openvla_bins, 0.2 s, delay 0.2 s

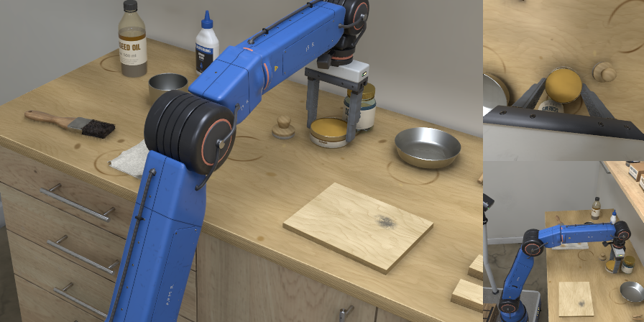R 198 -72 1786, -3 86 52, -81 -32 49, 88. Camera 895, 2 -85 -52

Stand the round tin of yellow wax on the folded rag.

128 122 123 129 128 127 162
